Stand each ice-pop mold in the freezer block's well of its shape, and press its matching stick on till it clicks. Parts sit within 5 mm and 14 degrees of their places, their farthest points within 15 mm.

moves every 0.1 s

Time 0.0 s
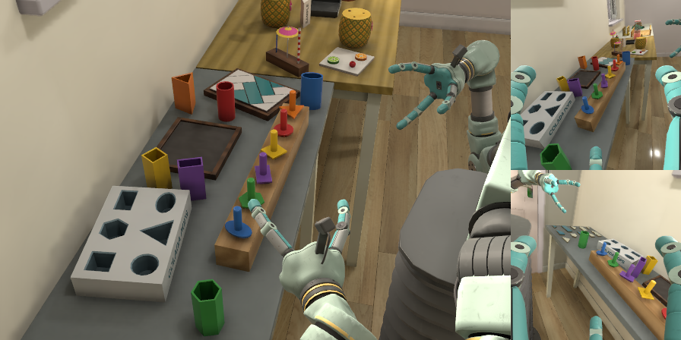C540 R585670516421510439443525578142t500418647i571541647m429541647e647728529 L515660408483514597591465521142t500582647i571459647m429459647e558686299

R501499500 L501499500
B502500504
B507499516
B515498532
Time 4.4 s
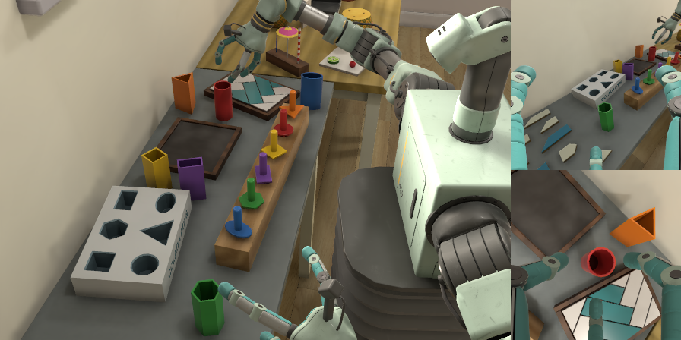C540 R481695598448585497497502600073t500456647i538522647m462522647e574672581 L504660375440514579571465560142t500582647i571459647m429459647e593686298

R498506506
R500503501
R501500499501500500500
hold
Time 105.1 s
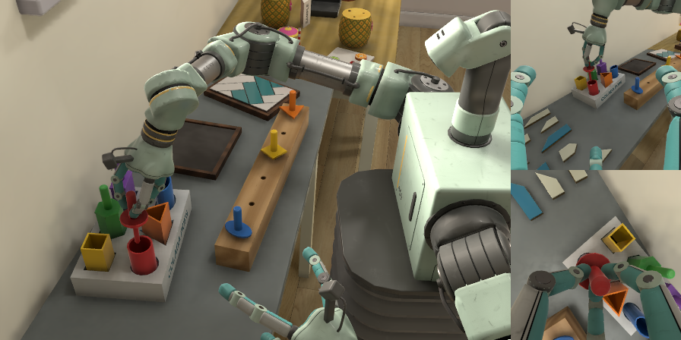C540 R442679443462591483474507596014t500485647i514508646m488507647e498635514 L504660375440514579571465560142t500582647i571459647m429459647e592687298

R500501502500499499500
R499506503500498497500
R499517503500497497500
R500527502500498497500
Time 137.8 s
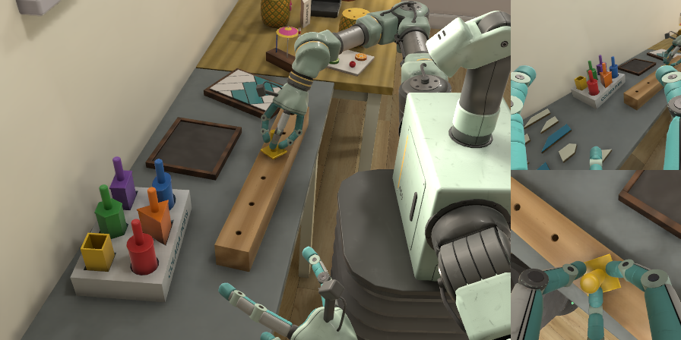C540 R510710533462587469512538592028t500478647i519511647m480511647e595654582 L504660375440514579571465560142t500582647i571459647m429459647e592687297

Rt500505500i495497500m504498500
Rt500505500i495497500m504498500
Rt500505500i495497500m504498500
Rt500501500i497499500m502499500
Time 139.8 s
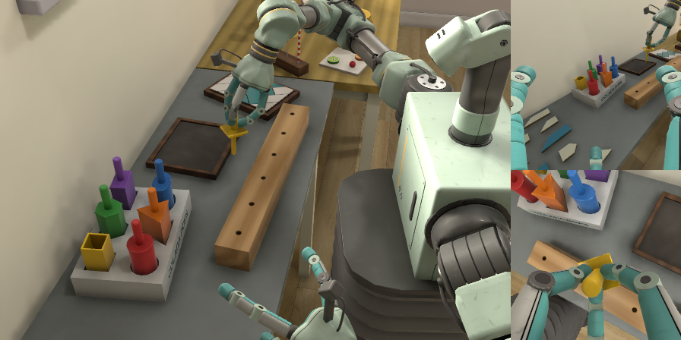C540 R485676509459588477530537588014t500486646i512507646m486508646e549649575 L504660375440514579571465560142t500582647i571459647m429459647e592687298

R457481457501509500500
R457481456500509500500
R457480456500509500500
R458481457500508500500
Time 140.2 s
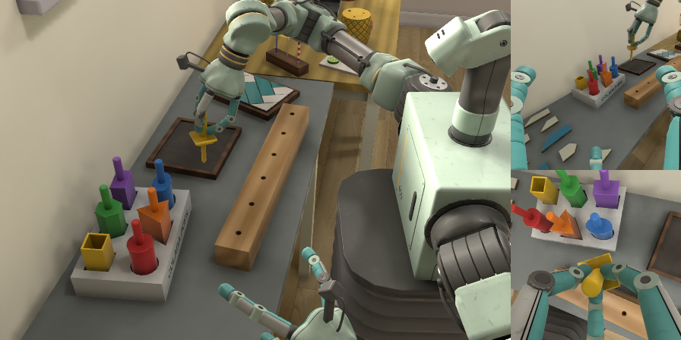C540 R469670494457589482540536584014t500486646i512507646m486508646e527642561 L504660375440514579571465560142t500582647i571459647m429459647e592687298

R458480457500508500500
R458481458500508500500i485491490m516493491
R457480458500509500500
R457481458500509500500
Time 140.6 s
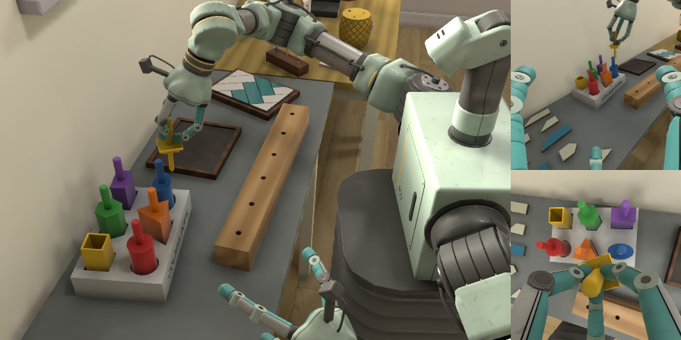C540 R453664479457589487548535580014t500486646i512507646m486508646e512635544 L504660375440514579571465560142t500582647i571459647m429459647e592687298

R457481457500509501500
R458481457500508501500
R458481458501508501500
R458485458500509500500
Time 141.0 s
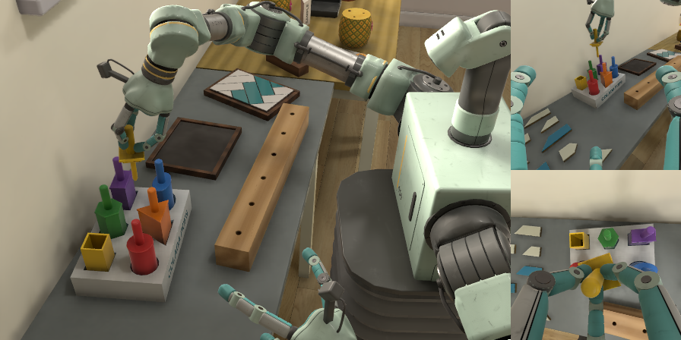C540 R437657463456589492557535575014t500486646i513507646m486508646e503628522 L504660375440514579571464560142t500582647i571459647m429459647e592687298

R457492458500510500500
R461505462500511500500
R466518467501511500500
R475530477501510500500
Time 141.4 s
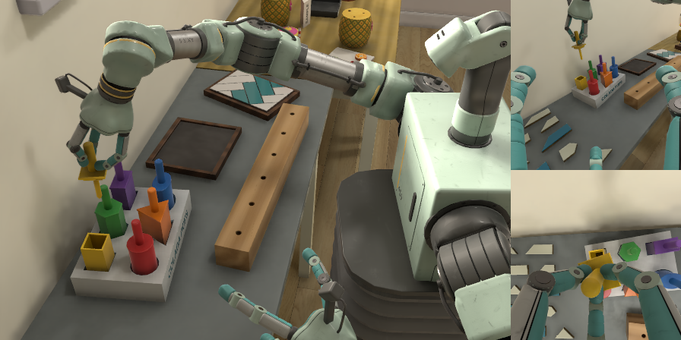C540 R423658449456590498566534567014t500486646i513507646m486508646e498626496 L504660374440514579571464560142t500582647i571459647m429459647e592687298

R484538485500510500500
R492543493500509501500
R497543497500507501500
R500535499500505501500
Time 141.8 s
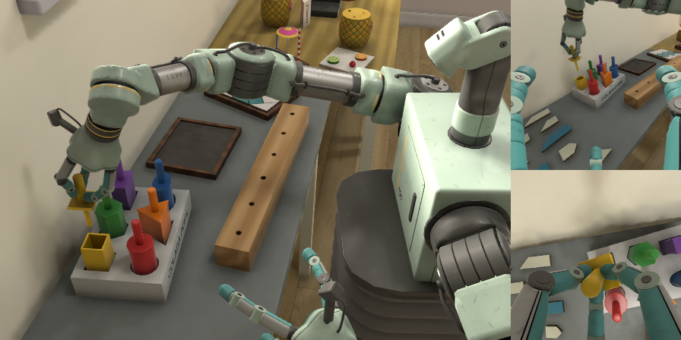C540 R418673445457590503573533560014t500486646i513507646m486508646e496635489 L504660375440514579571464560142t500582647i571459647m429459647e592687298

R501524500
R502512500499502500500
hold
hold
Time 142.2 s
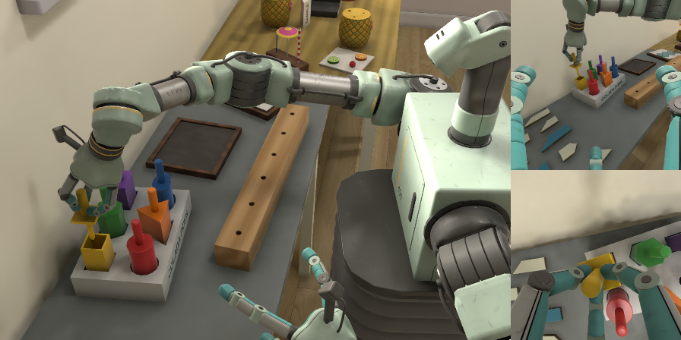C540 R418679444457590504575534557014t500486646i513507646m486508646e495639489 L504660375440514579571465560142t500582647i571459647m429459647e592687298

hold
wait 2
R502499503
R502498503
hold
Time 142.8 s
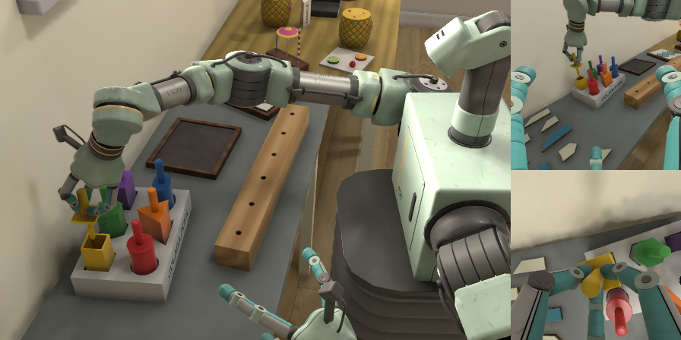C540 R418679445457590504575534557014t500486646i513507646m486508646e495639490 L504660375440514579571464560142t500582647i571459647m429459647e592687298

hold
hold
R502504502500500499500
R501511502499501498500
R501522502
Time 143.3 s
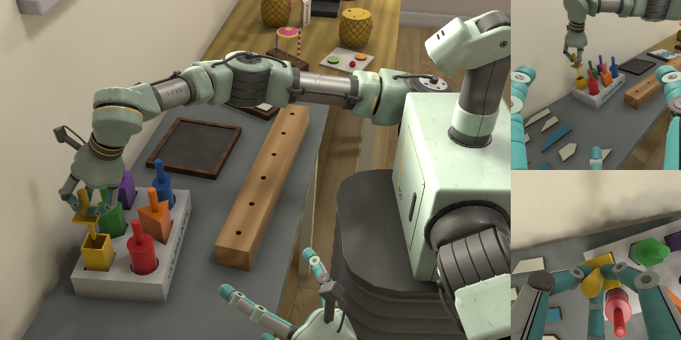C540 R418681445458590504576533557014t500486646i513507646m486508646e495639490 L504660375440514579571465560142t500582647i571459647m429459647e592687298

R501529502e496523500
R502533502500500499500e497526501
R502532502t500510495m516491490
R502525501
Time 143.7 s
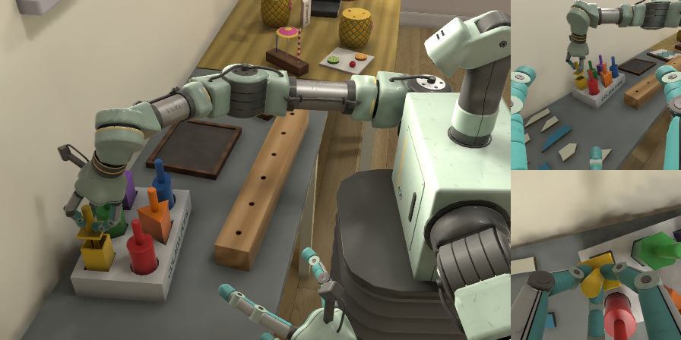C540 R418692445459591504576532556014t500486646i513507646m486508646e494647491 L504660375440514579571464560142t500582647i571459647m429459647e592687298

R502519501
R502515501
R502516502
R502517502
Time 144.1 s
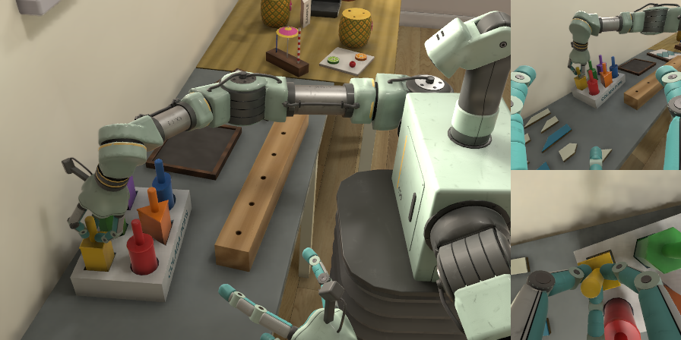C540 R418698445459591504576532556013t500486646i513506646m487507645e493651492 L504660375440514579571465560142t500582647i571459647m429459647e592687298

R502521501t500511495i484492491m515493491
R502526501
R502528501t500513494m514493493
R502528501
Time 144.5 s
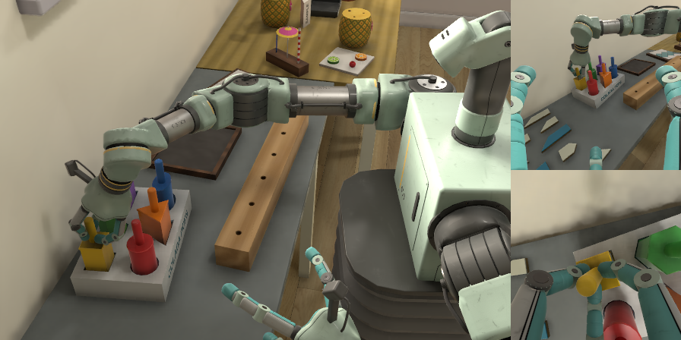C540 R418700445457590503575534556013t500483646i514503644m488505643e493653492 L506660375440514579572465560142t500582647i571459647m429459647e592687297

R501526501
R500519501
R500513501
R499507501
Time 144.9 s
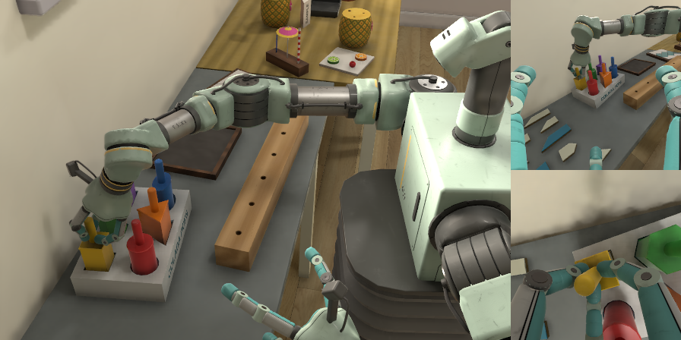C540 R418700445457590503576534556014t500482646i515501644m488504643e493653492 L505660375440514579571465560142t500582647i571459647m429459647e592686297

R500503501
R500502501
hold
hold
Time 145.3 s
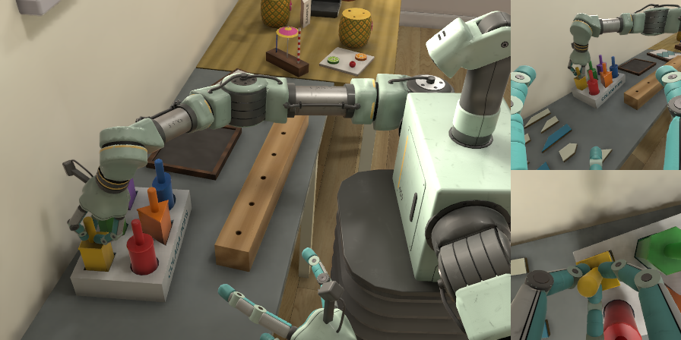C540 R418699445459591504576532556013t500484646i514504645m488506644e493652492 L504660375440514579571465560142t500582647i571459647m429459647e592687297

hold
hold
R502501501t500510496i487495495m510495495
R502498501t500503499i495498499m504498499
R501496501t500499500i501500500m499500500
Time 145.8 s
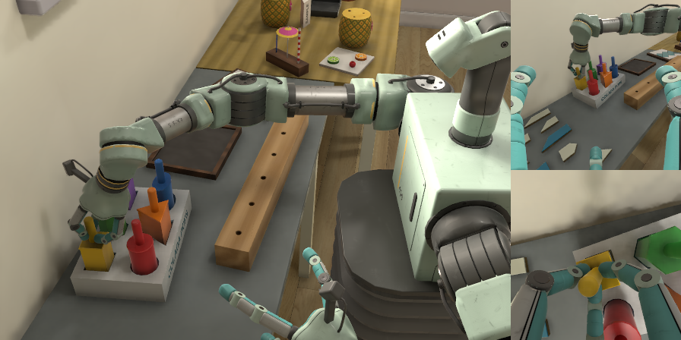C540 R418699445459591504576532556014t500484647i514504645m488506645e493652492 L504660375440514579571465560142t500582647i571459647m429459647e592687298

R501495501t500498500i501501500m498501500
R501491501t500497499i502502499m497502499
R502484501t500496500i503502500m496503500
R502471501t500489500i510508501m489507501
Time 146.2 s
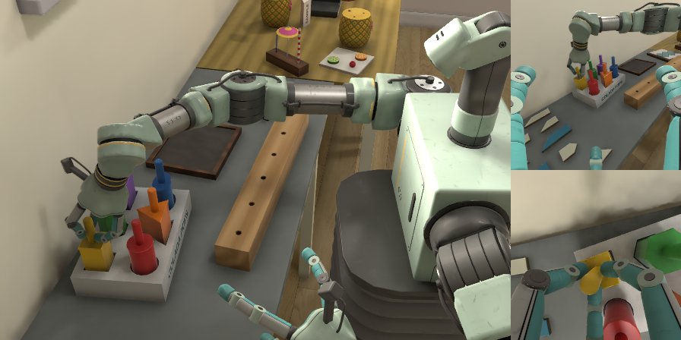C540 R418697445459591504576532556020t500480646i517506645m485507644e493650491 L504660375440514579571464560142t500582647i571459647m429459647e592687298

R504460502t500490500i510508501m490507502
R511452504i507507501
R522451507t500497500i503504501m496503501
R536457511
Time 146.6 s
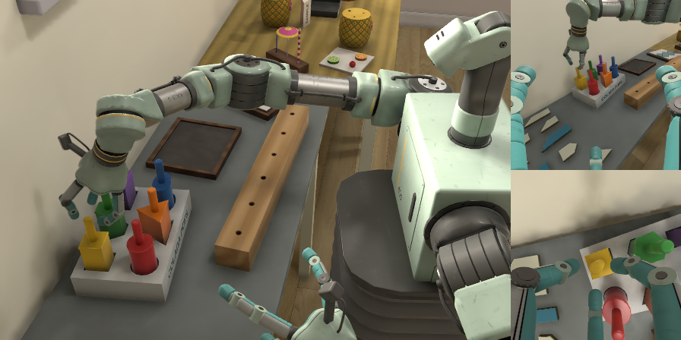C540 R421682446459591504576532556042t500470646i525514646m475514646e495640493 L504660374440514579571464560142t500582647i571459647m429459647e592687298

R546465514m499501500e507480537
R549472515i501501500m499501500
R545476514
R534482510
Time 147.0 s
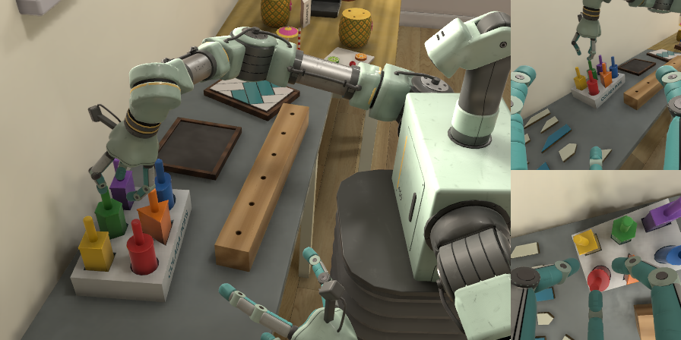C540 R436671451458591504576532556044t500470647i526515647m474515646e497633507 L505660375440514579571465560142t500582647i571459647m429459647e592687298

R524487507
R513493503
R506496502
hold
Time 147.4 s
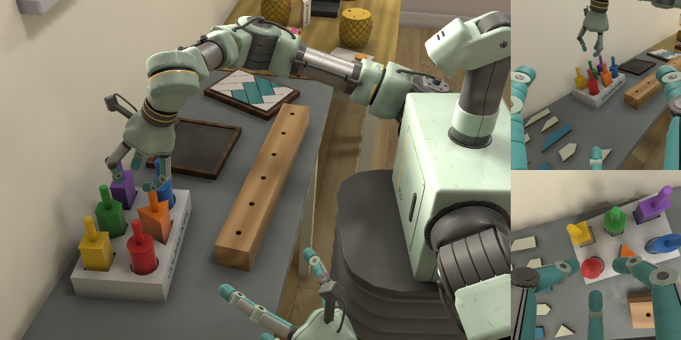C540 R442668452459591504576532556045t500470647i527515647m474515646e499630510 L504660375440514579571464560142t500582647i571459647m429459647e592687298

hold
hold
hold
hold
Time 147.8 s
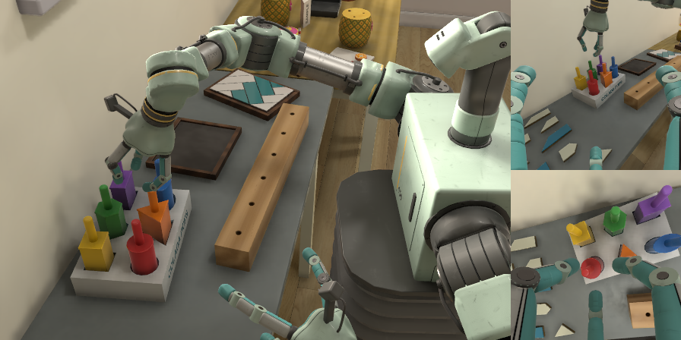C540 R442668452459591504576532556045t500470647i527515647m474515646e499630510 L504660375440514579571465560142t500582647i571459647m429459647e592687298

hold
hold
hold
hold
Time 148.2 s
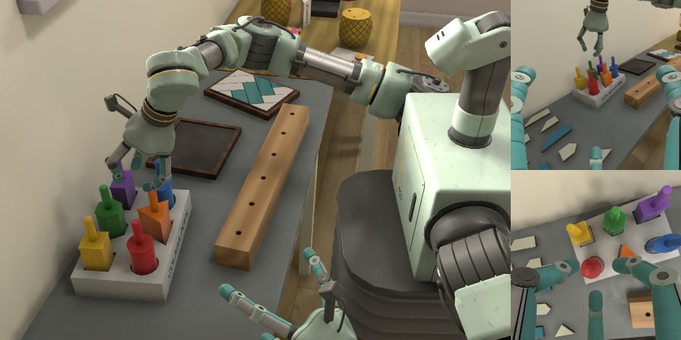C540 R442668452459591504576532556045t500470647i527515647m474515646e499630510 L504660375440514579571465560142t500582647i571459647m429459647e592687298

done
